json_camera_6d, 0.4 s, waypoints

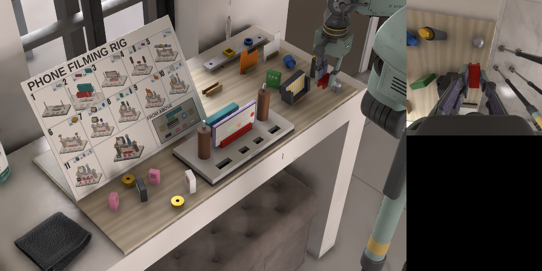R 337 -158 1574, 0 73 68, 76 44 -48, 21. Base. Camera 1039, 0 -74 -68
{"arm": {"position": [0.337, -0.158, 1.574], "rotation": [0.649, -0.516, 0.559, 0.761, 0.440, -0.477], "gripper": 0.021}, "base": [0.000, 0.000, 0.000]}

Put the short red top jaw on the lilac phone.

{"arm": {"position": [0.306, -0.195, 1.512], "rotation": [0.642, -0.519, 0.564, 0.767, 0.433, -0.474], "gripper": 0.016}, "base": [0.000, 0.000, 0.000]}
